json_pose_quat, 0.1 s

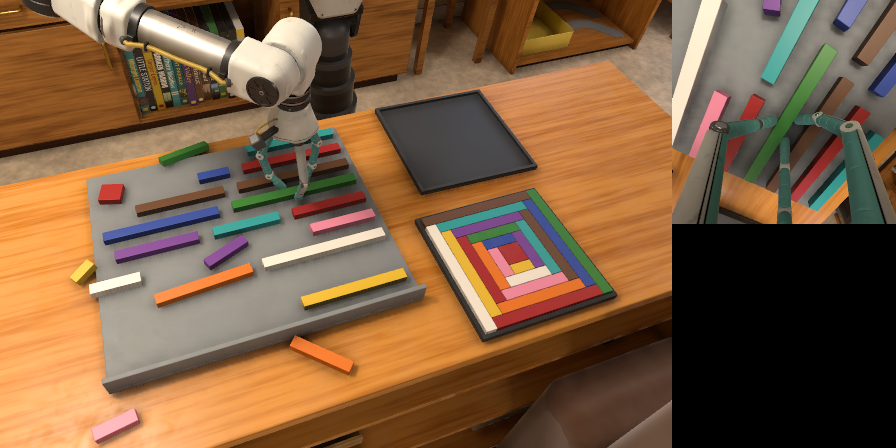R 468 -230 24, 0 0 -100, -100 0 0, 29, tips 0 -17 201, 19 12 200, -19 12 200. Base. Camera 1135 -414 776, -58 24 -78, 33 94 4
{"arm": {"position": [0.468, -0.230, 0.024], "rotation": [0.002, -0.708, 0.706, -0.001], "gripper": 0.029, "thumb": [0.000, -0.017, 0.201], "index": [0.019, 0.012, 0.200], "middle": [-0.019, 0.012, 0.200]}, "base": [0.000, 0.000, 0.000]}

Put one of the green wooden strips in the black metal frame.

{"arm": {"gripper": 0.014, "thumb": [0.000, -0.008, 0.198], "index": [0.019, 0.009, 0.199], "middle": [-0.020, 0.009, 0.199]}}
